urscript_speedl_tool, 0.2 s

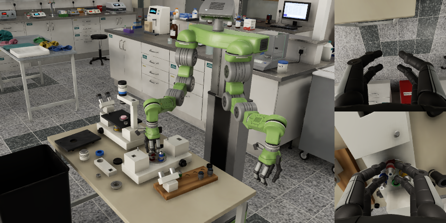R -66 863 1488, 0 100 0, -38 0 92, 17, tips 19 -16 146, 18 17 147, -18 16 147, -18 -17 147. L 437 798 1154, 0 100 0, 84 0 53, 35, tips 18 25 147, 18 -25 147, -18 -25 147, -18 25 147. Base. Camera 976, 1 39 92, 100 -2 0

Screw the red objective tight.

speedl(in_tool([0.000, 0.003, 0.001, 0.04, -0.02, -2.12]), a=5) # right
rq_move(239) # right
set_thumb([0.000, 0.020, 0.000]) # right
set_index([0.000, -0.024, 0.000]) # right
set_middle([0.000, -0.024, 0.000]) # right
set_ring([0.000, 0.024, 0.000]) # right
speedl(in_tool([0.000, 0.000, 0.000, 0.00, 0.00, 0.00]), a=5) # left
rq_move(185) # left
set_thumb([0.000, 0.000, 0.000]) # left
set_index([0.000, 0.000, 0.000]) # left
set_middle([0.000, 0.000, 0.000]) # left
set_ring([0.000, 0.000, 0.000]) # left
set_base([0.000, 0.000, 0.00])
